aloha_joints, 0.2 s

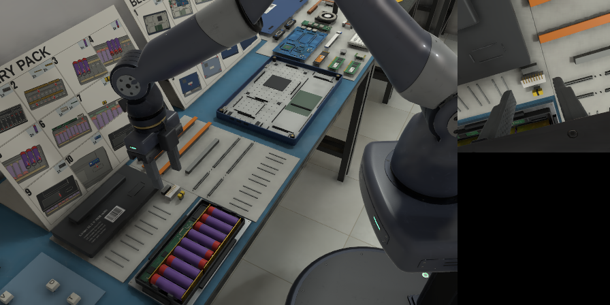R joints 6 55 67 5 67 25, 573 -39 57, -15 10 -98, -55 -84 0, 50. Torso joints 515. Camera 464 591 687, -2 -74 -68, -100 4 -1
[0.112, 0.955, 1.177, 0.088, 1.168, 0.428, 0.45, 0.515]

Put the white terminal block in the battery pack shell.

[0.073, 0.871, 1.337, 0.016, 0.955, 0.499, 0.45, 0.515]
